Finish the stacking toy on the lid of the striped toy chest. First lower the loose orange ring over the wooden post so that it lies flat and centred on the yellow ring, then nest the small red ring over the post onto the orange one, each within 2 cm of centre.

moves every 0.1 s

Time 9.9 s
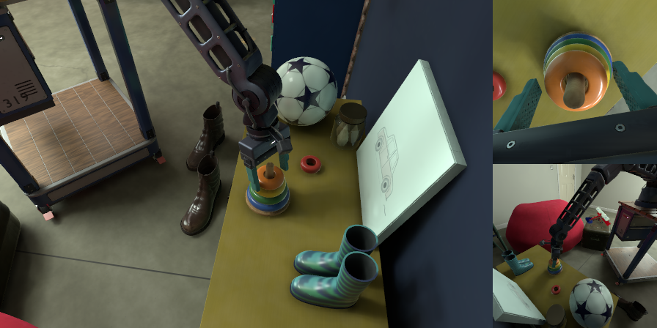C549 R512656376515597483426500433084e424514433

R506460508500493500500
R515457519501491501500
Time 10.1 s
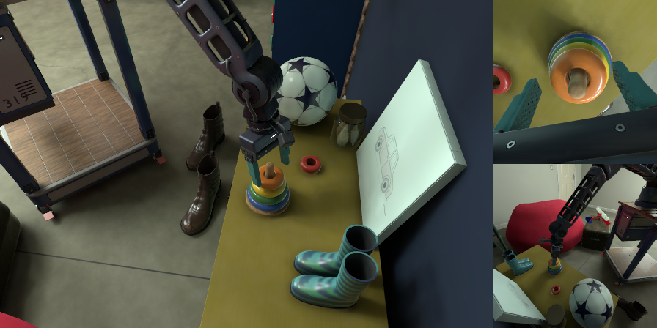C549 R513651377516597484428500430084e423510433

R525461530501490501500
R534477541501490501500
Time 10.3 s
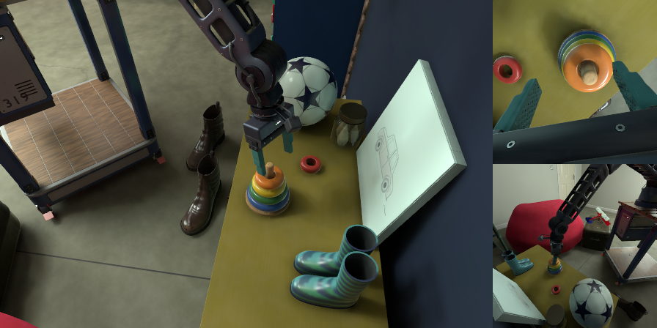C549 R516644381516598485432500427084e423505434

R540495547500490501500
R542515548500490500500
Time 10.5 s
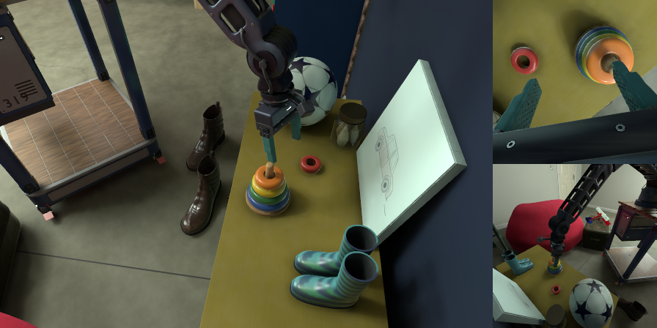C549 R522642388516598486436500423084e424505438

R541529545500491500500
R538540539501492500500
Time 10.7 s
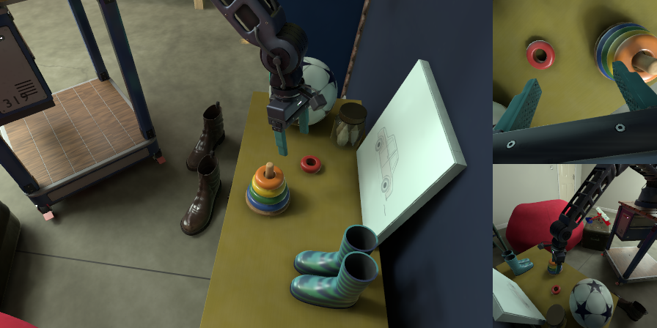C549 R528645395517598487440500420084e427511442

R535548532501494500500
R529552523
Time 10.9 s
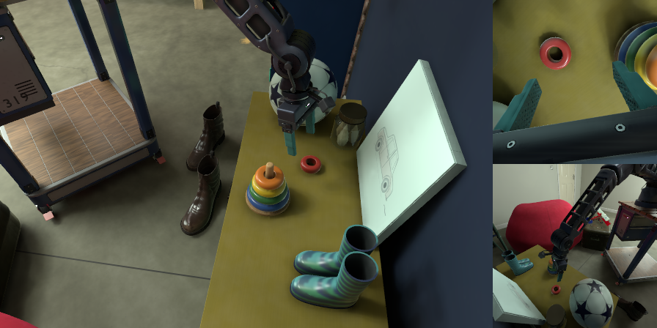C549 R534652401517598488443500418084e430521444

R523552515500498500500
R515543507
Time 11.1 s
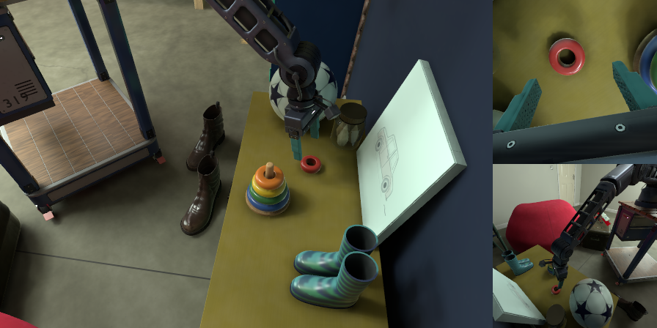C549 R538661404517598489444500417084e431532446

R510532504
R505519501
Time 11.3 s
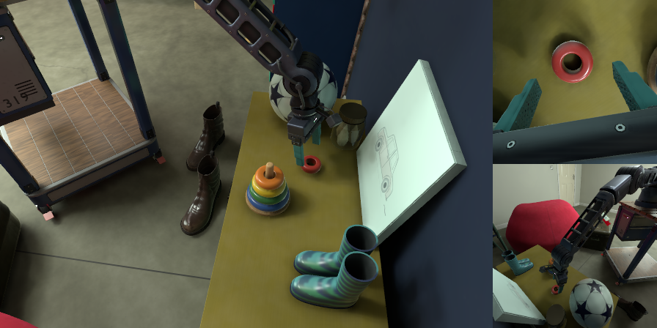C549 R540667405517598489445500417084e432541447

hold
hold
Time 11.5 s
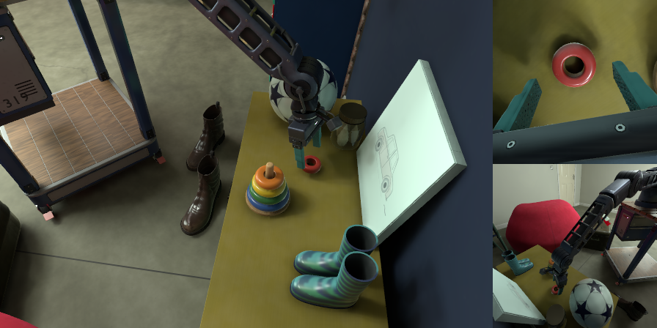C549 R541669405517598489445500417084e431544447

hold
hold
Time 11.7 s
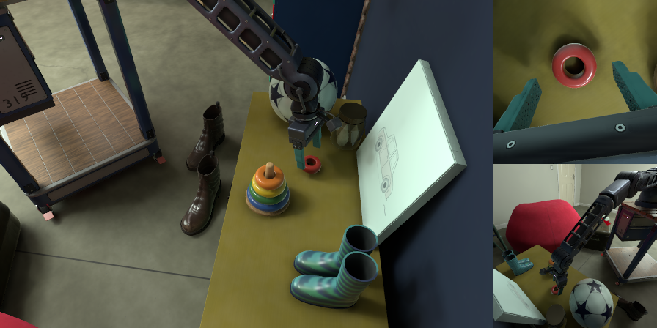C549 R541669405517598489445500417084e431544447

hold
R502503498
R505507497
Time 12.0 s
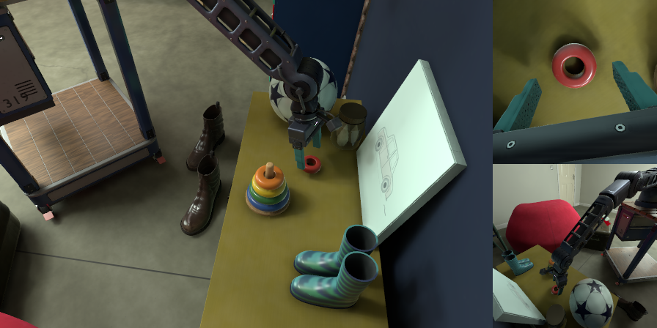C549 R541669405517598489445500417084e431544447

R506514496
R507518497
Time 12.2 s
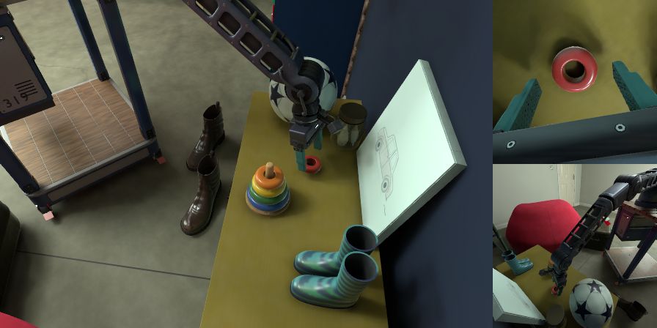C549 R542671404517598489445500417084e431548447

R505519497
R503516498500500500460
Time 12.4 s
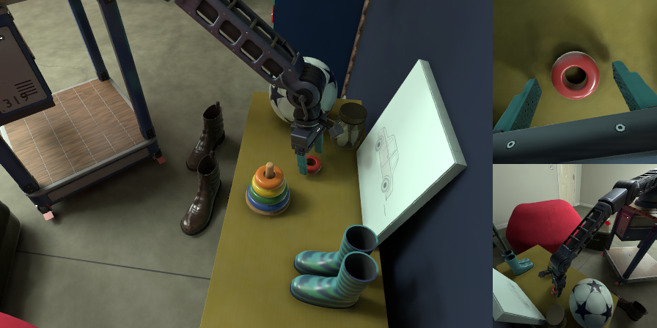C549 R543674403517598489445500417084e430555448

R502511499500500499460
R501507500500500500460
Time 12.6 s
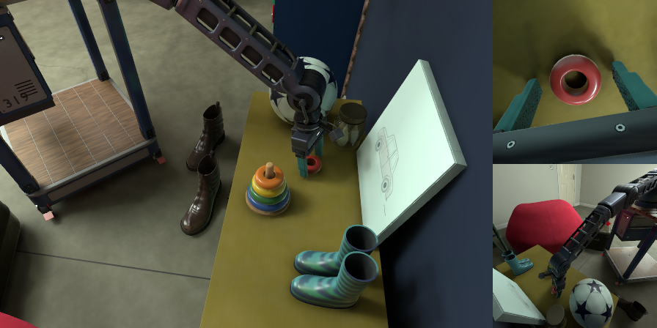C549 R543677403517598489445500417072e430559448

R501502500500500499470
hold
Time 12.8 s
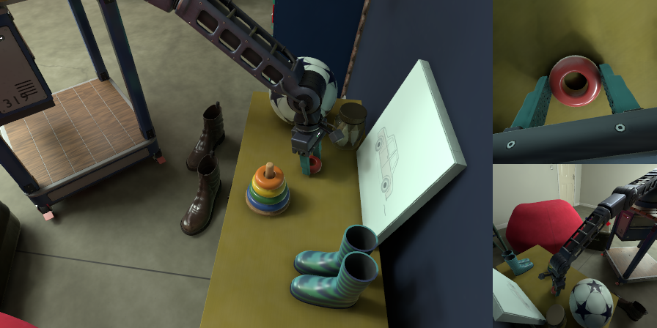C549 R543677403517598489445500417057e429560448

hold
hold
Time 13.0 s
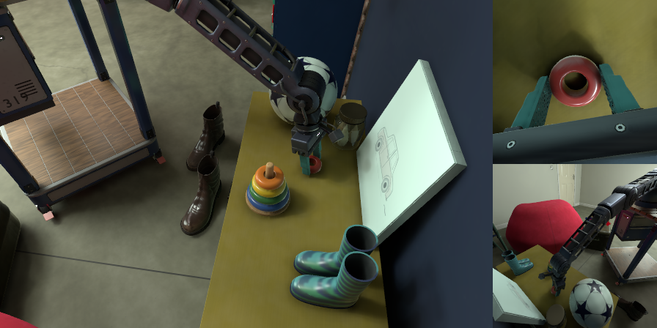C549 R543677403518598489445500417057e429559448

hold
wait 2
R499494500
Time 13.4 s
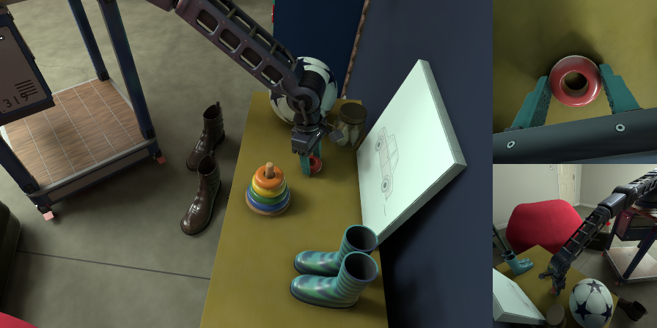C549 R543677403518598489445500417057e429559448

R499485499
R496468497
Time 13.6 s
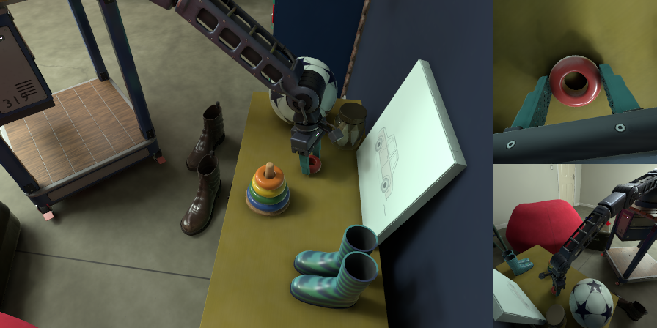C549 R543676403518598489445500417057e430557447

R492453493
R484442487
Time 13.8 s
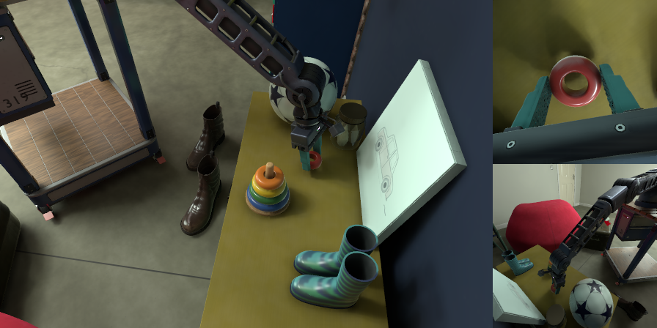C549 R542670402518598489445501417057e431548446

R476438480500500501500
R467440473e487417476
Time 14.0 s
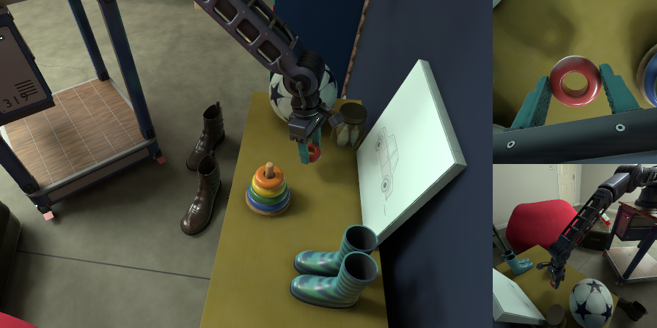C549 R539660400518598489445500417057e431534444

R461444467
R455451463
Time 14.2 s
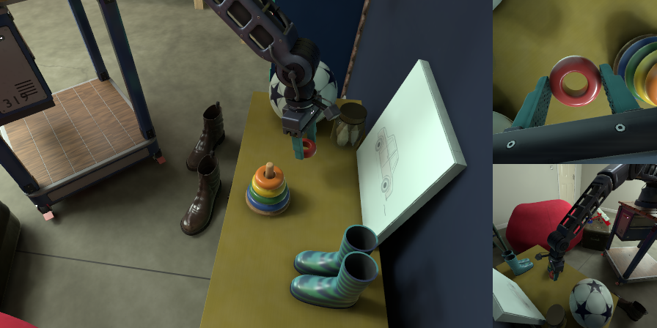C549 R534651395518598488445500417057e428521440

R453458461
R451468459
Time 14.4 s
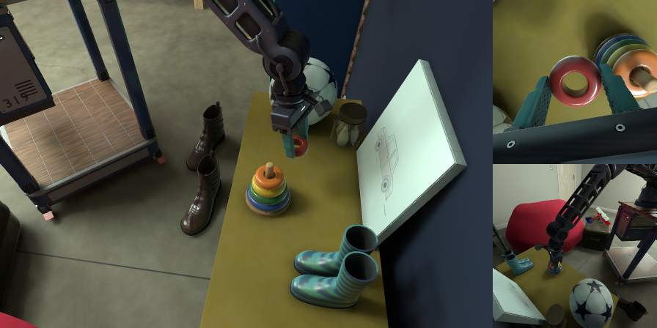C549 R527644389518598488445500417057e424511435

R452478460
R462492468
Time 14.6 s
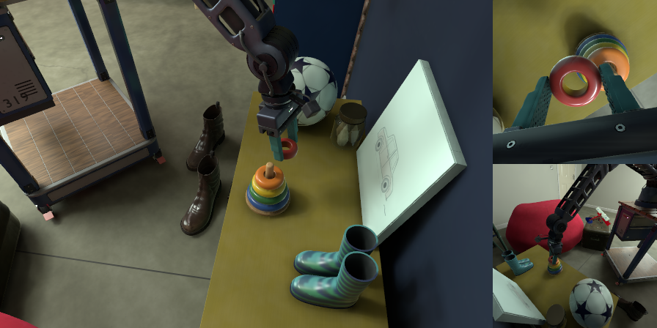C549 R519640382518598489445500417057e420504431

R474502478
R486505488
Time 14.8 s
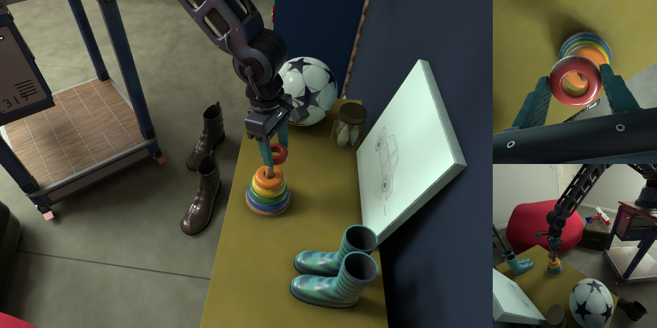C549 R514639378517598489445500417057e418502427

R493504494
hold
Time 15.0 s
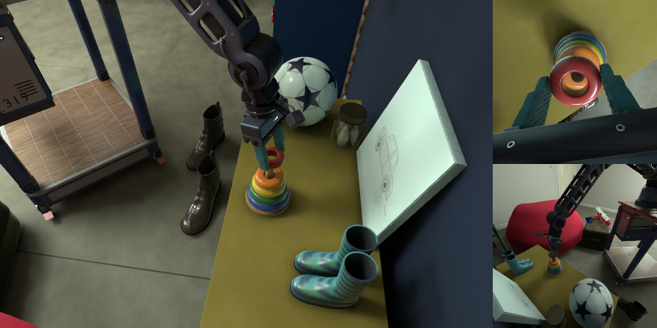C549 R513640376517598489445500417057e417502426

hold
hold
R500503500
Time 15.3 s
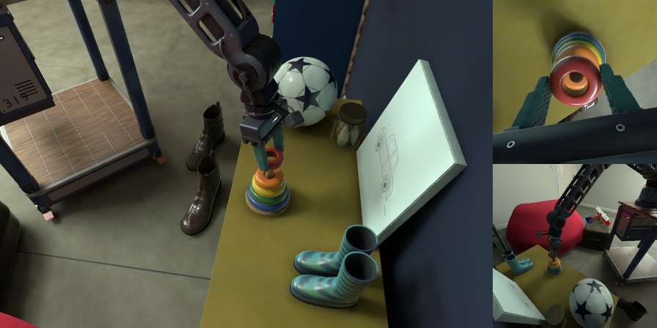C549 R512640376517598489445500417057e417502426

R499508500
R499515500
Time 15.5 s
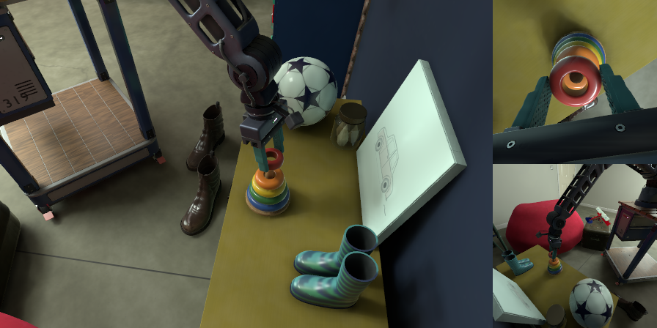C549 R512641376517598489445500417057e417502426

R500521500
R500523500
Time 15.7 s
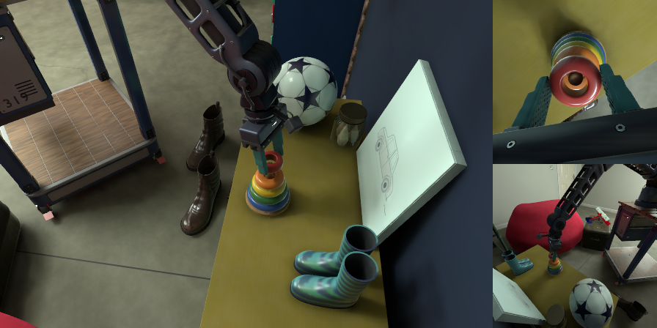C549 R512644376517598489445500417057e418505426

R500523501
R500519501
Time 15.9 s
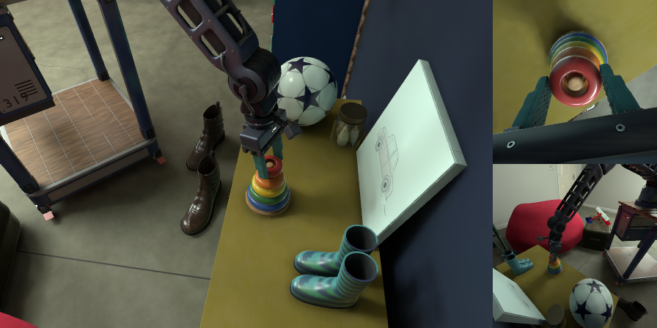C549 R512648376517598489445500417057e418508426

R500514500
R500509500
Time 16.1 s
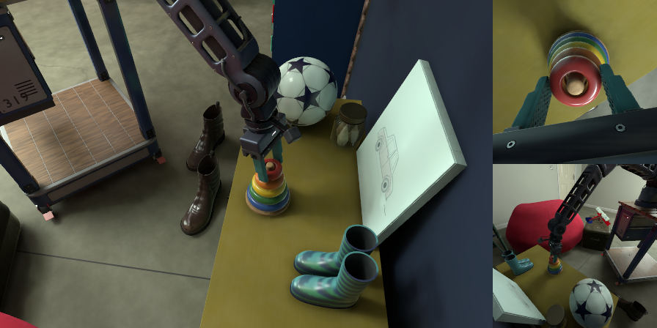C549 R512651376517598489445500417057e419510426

R500506500500500500528
hold
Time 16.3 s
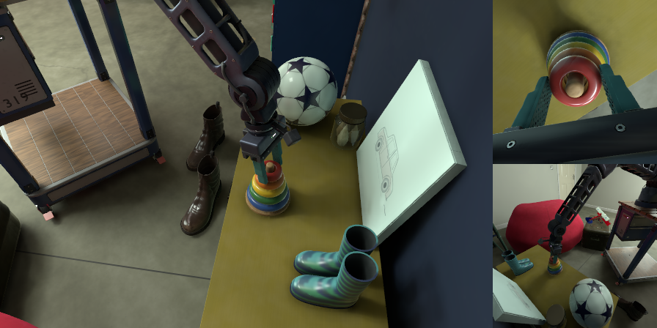C549 R512652376517598489445500417057e419511426

hold
hold
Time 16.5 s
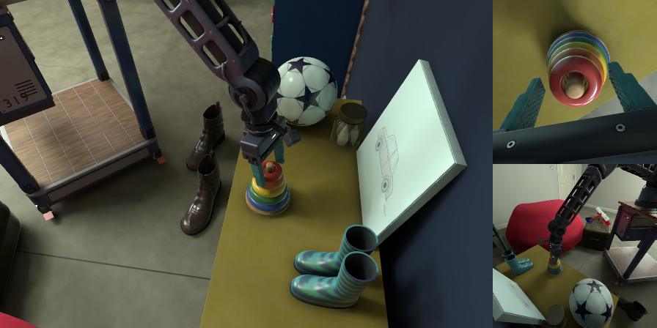C549 R512652376517598489445500417085e419511426

hold
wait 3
R500493500
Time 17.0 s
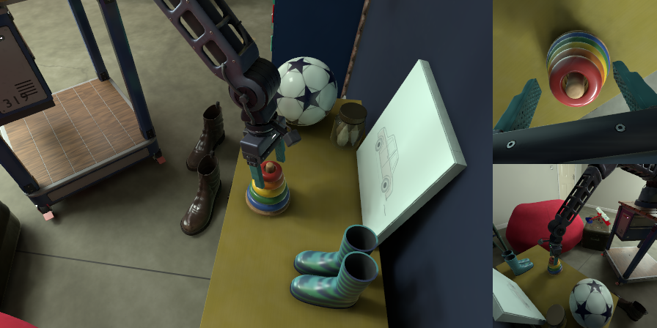C549 R512652376517598489445500417085e419511426

R500485500
R500470500
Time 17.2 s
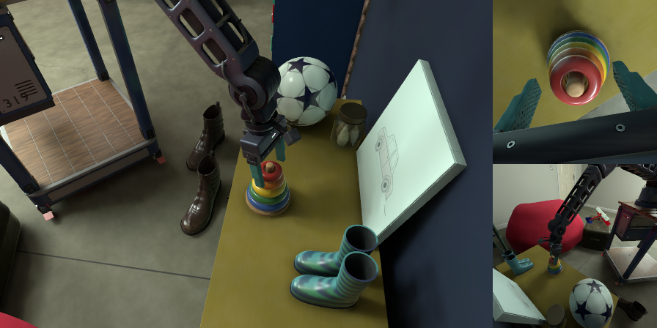C549 R512651376517598489445500417085e419510426

R499458500
R495446503
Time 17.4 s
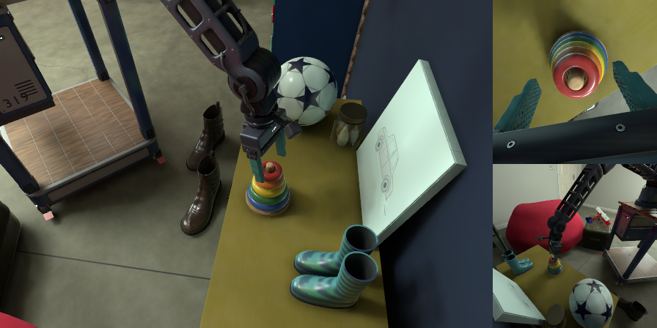C549 R512645376517598489445500417085e418505426

R490439506
R482441511
